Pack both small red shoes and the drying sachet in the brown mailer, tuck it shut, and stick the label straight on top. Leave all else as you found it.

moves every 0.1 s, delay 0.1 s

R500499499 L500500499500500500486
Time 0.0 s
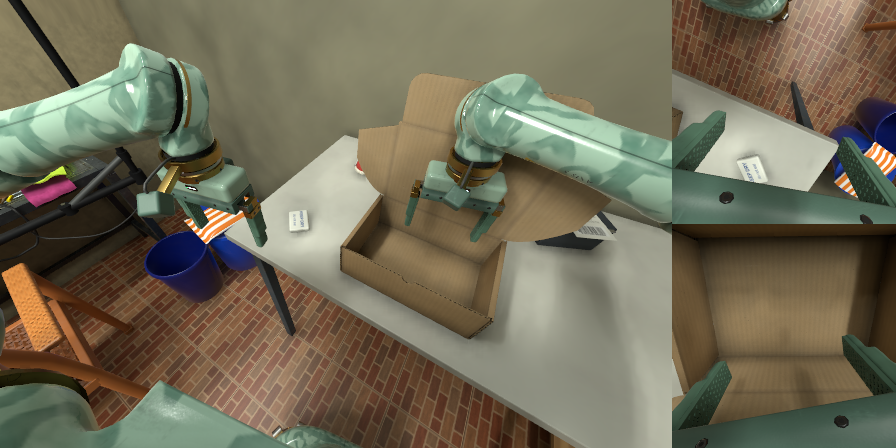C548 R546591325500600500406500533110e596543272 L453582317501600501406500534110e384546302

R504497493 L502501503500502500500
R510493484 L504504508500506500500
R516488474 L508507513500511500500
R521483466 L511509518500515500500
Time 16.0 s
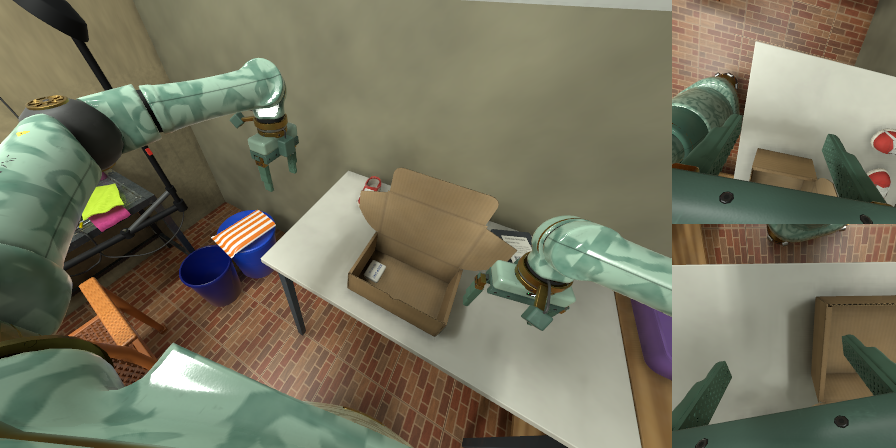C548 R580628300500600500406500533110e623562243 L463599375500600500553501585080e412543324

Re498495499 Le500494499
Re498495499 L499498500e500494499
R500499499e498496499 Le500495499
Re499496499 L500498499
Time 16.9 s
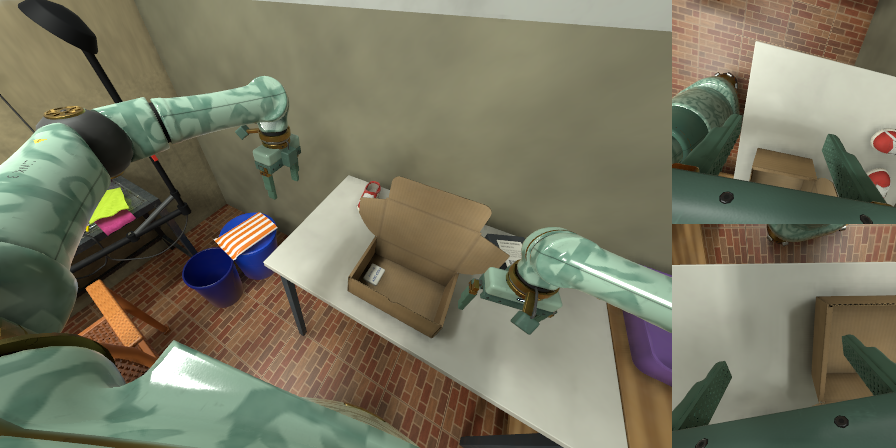C548 R580633301500600500406500533110e622565243 L463605376500600500553501585080e413546324

B501501494
B504502485
R500499500 B507503474
B510505463
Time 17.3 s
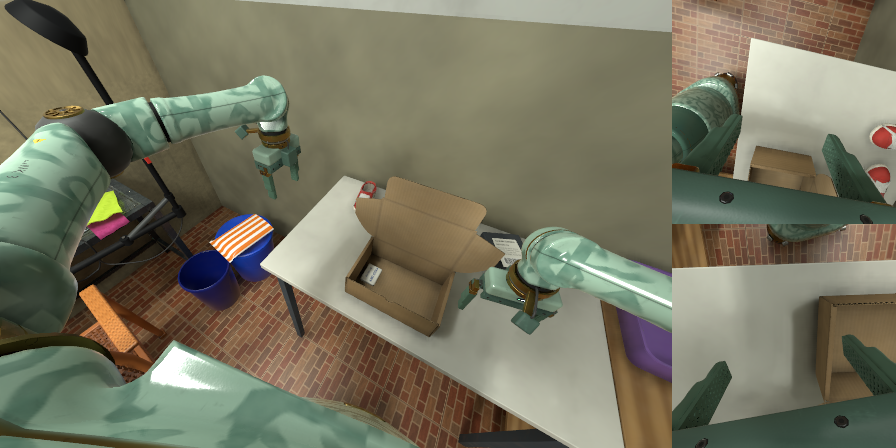C548 R580633301500600500406500533110e623565243 L463605376500600500553500585080e413546325

B513506453
B515506444
B517507437
B518508430
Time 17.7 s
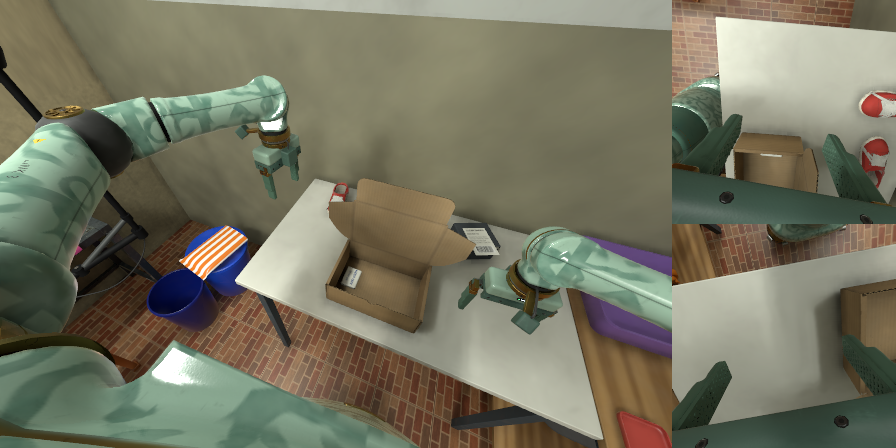C548 R580633301500600500406500533110e623565243 L463605376500600500553500585080e413546325

B520509425
B521509422
B521509421
B521509421
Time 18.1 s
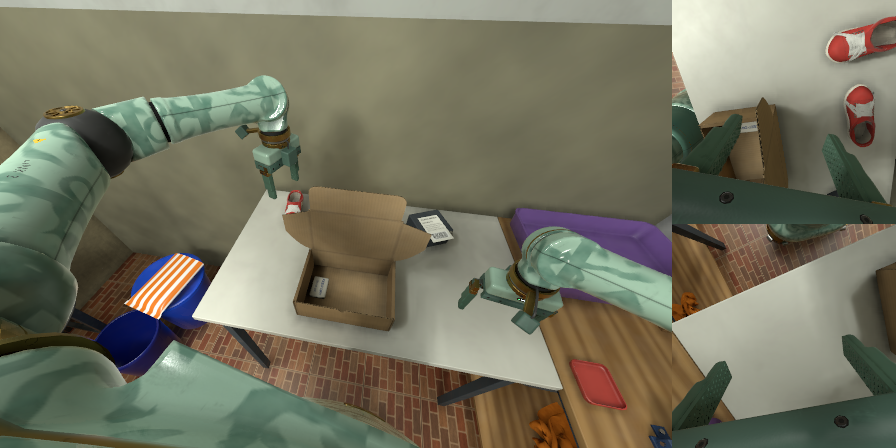C548 R580633301500600500406500533110e623565243 L463605376500600500553501585080e413546324

B521509422
B520509425
B519508430
B517507437
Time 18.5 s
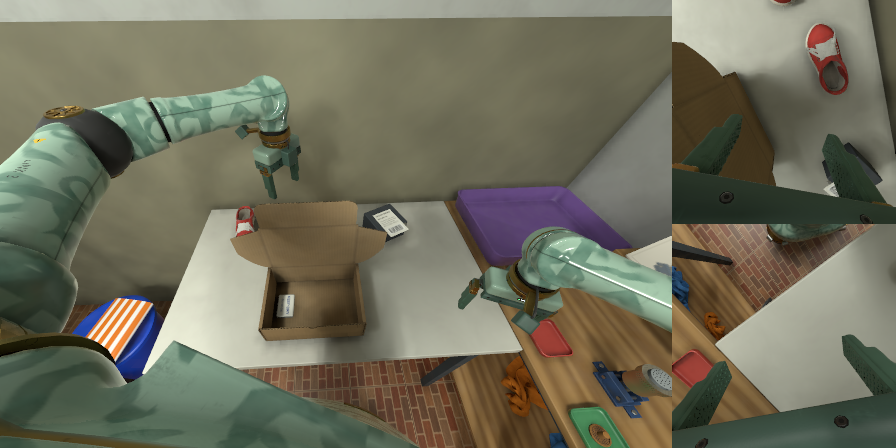C548 R580633301500600500406500533110e623565243 L463605376499600500553501585080e413546324

B515507444
B512506453
B510504463
L499499499 B507503474
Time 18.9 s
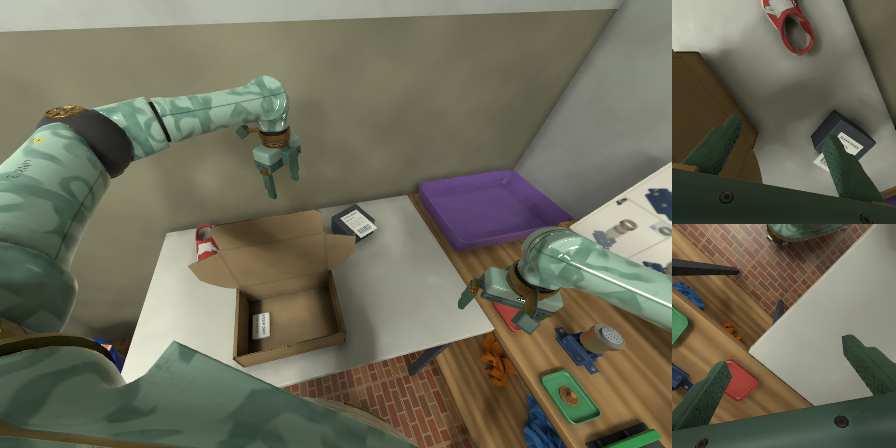C548 R580633301500600500406500533110e623565243 L463605376499600500553501585080e413546324

B504502485
hold
hold
hold
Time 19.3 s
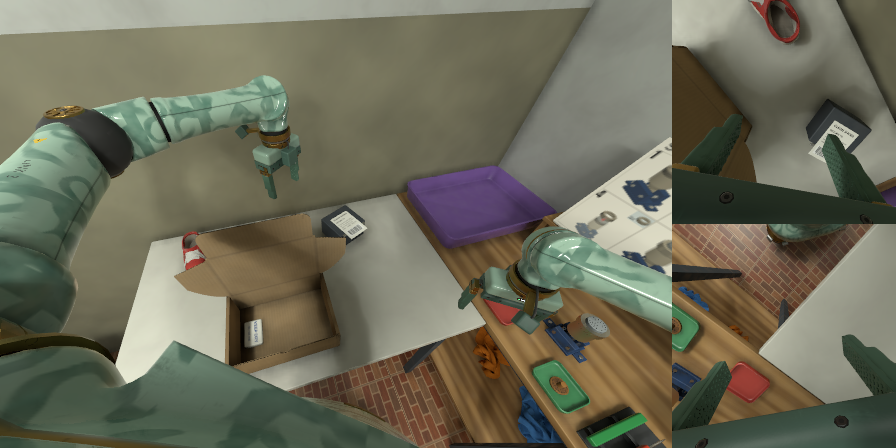C548 R580633301500600500406500533110e623565243 L463605376499600500553501585080e413546324

hold
hold
L495507499499496498460
L490515499498492497500
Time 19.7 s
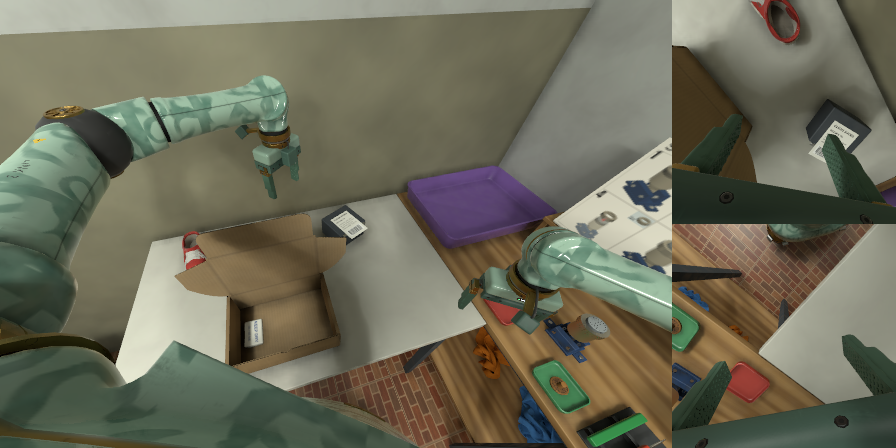C548 R580633301500600500406500533110e622565243 L463606376501600499551500586075e412546324

L485522499498488495500
L482527499498486493500
L479530499497484493500
L479530499497484492500
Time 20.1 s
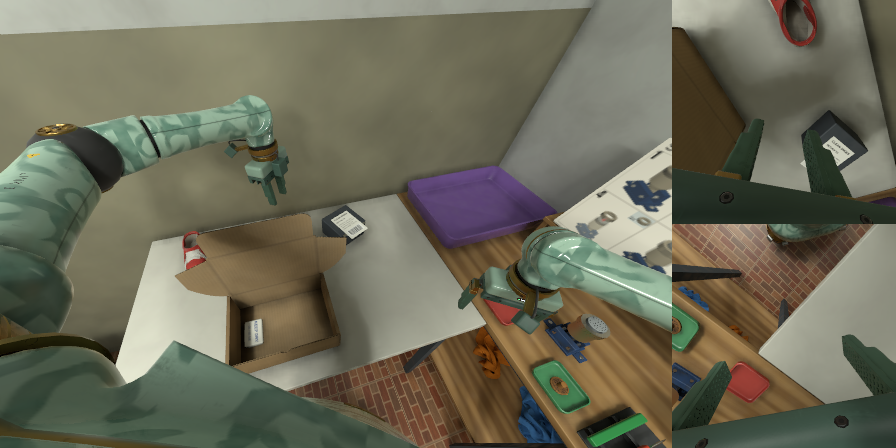C548 R580633301500600500406500533110e622565243 L456615376508600497535500594040e407550322

L479529500498484492500
L479529500499484492500
L478529500500484492500
L478528500500484492500
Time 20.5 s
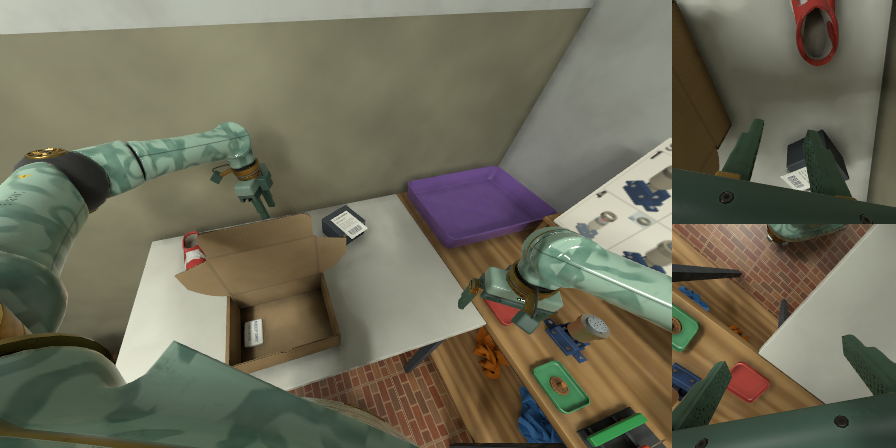C548 R580633301500600500406500533110e622565243 L446630376523597498509500600040e399558316

L477528501500483492500
L478529501501483492500
L479529501502484492500
L480530501502484492500
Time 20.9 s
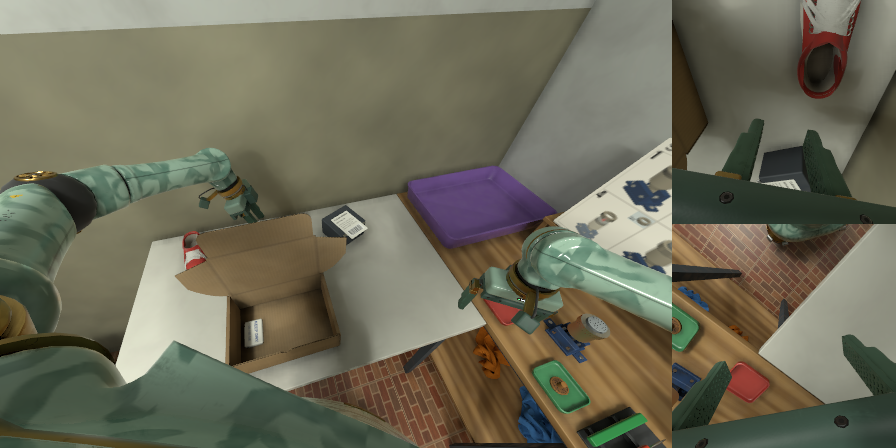C548 R580633301500600500406500533110e622565243 L438641376533594504487500599040e395562312

L484532502502486493500
L489533502502488495500e503515496
L496530501502493497500e507514500
L500524499
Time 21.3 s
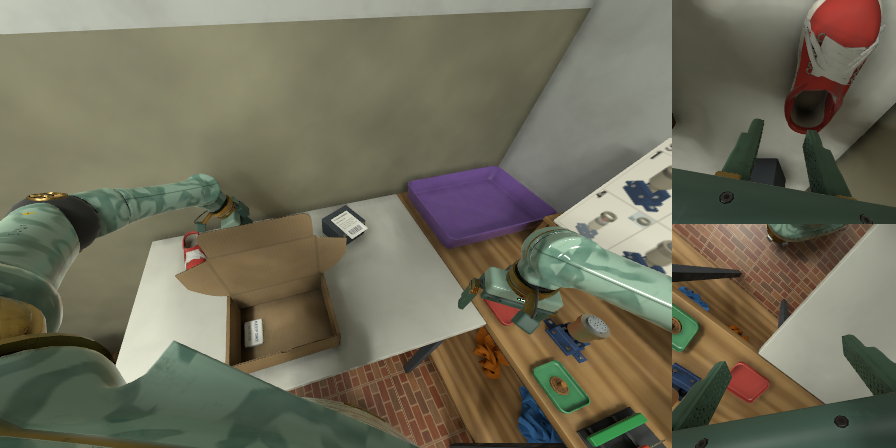C548 R580633301500600500406500533110e623565243 L432656377540591514468500595040e395570309

L500513499
L500504500
hold
hold
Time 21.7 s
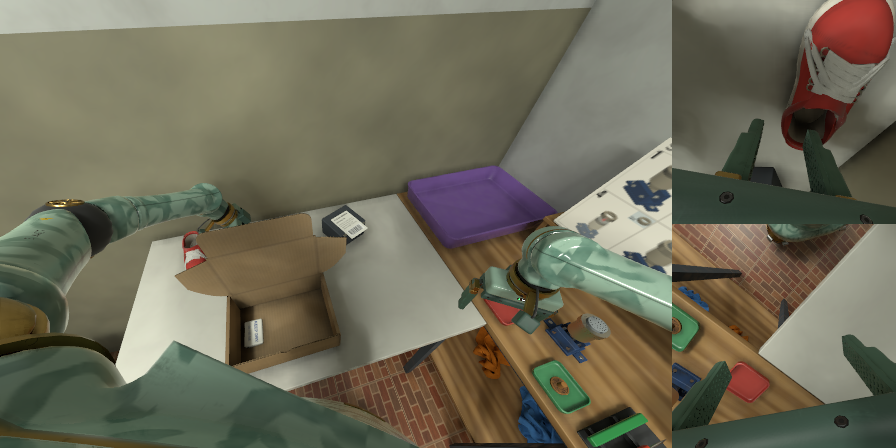C548 R580633301500600500406500533110e623565243 L432660377540591514467500595040e397572309

hold
hold
hold
L501499500
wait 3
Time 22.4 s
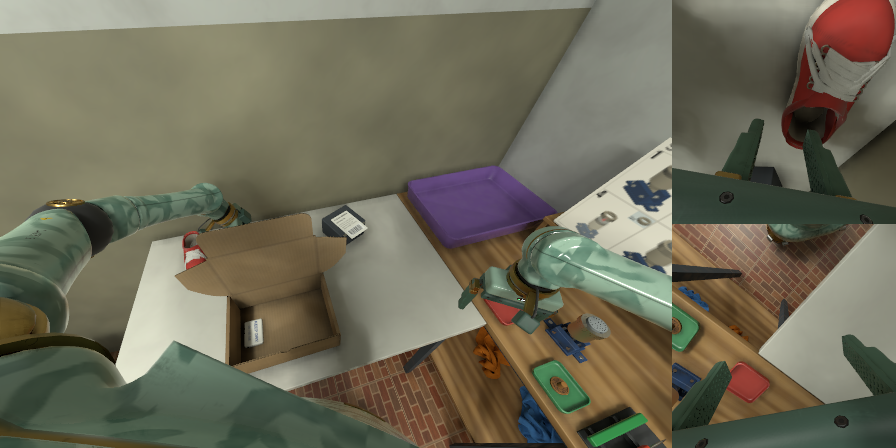C548 R580633301500600500406500533110e622565243 L432660377540591514468500595040e397572309

L501500501
L502502502500501500500
L503503502
L503503502500501500500
L503503503500501500500
